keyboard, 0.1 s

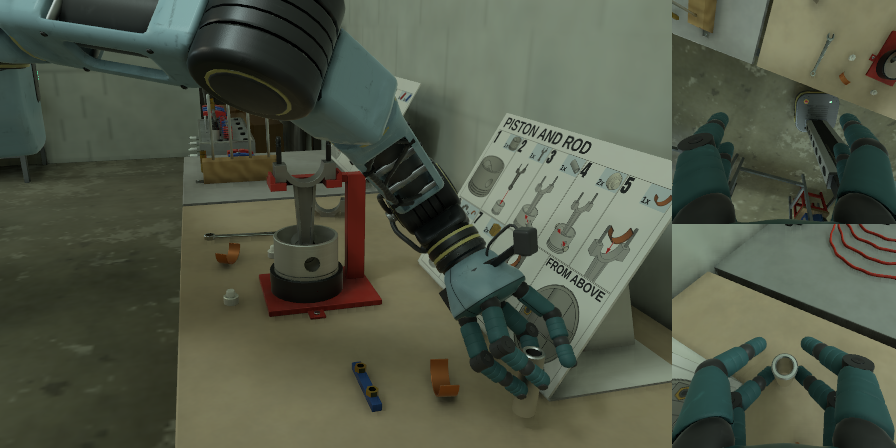R 205 338 520, 50 68 -54, -74 1 -67, 35, tips 19 -26 131, 19 25 131, -19 18 132, -19 -16 131. L -362 -6 1193, 0 100 0, 55 0 -84, 112, tips 19 66 131, 19 -66 131, -19 -66 131, -19 66 131. Base. Camera 416, 0 33 95, 100 0 0

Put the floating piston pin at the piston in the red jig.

R> a16 r6 w15 i5 e2 j3
